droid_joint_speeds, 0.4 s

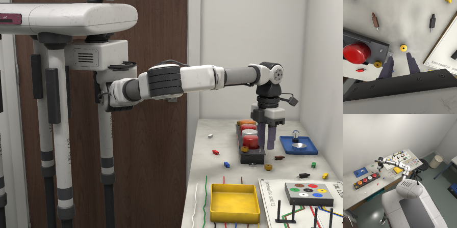R joints 49 106 -89 103 -75 88 8, 732 33 944, 0 -1 -100, 72 -70 0, 36. Torso joints 595. Base. Camera 906 -1405 1389, -31 92 -24, 95 32 0

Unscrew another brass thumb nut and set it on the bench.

[0.04, 0.11, 0.00, 0.20, 0.09, -0.09, 2.02, 0.68, -0.001, 0.000, 0.000, 0.000]
